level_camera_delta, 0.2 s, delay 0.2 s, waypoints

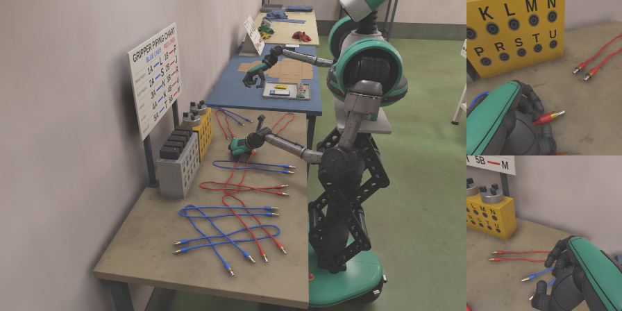R 99 638 1666, -7 87 -50, -99 0 14, 13, tips 17 27 107, 17 66 108, 6 43 74, -10 40 66, -22 39 60. L 33 819 1346, 10 86 49, 98 1 -21, 11, tips 17 -29 106, 17 -65 108, 6 -43 74, -10 -40 66, -22 -39 60. Base. Camera 818, 0 53 85, 100 0 0

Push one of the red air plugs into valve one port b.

R500500500500500500499t500500500i500500500m500500500r500500500l500500500 L499503500500502500492t500496500i501508500m500500500r499501501l500500500 B500500500
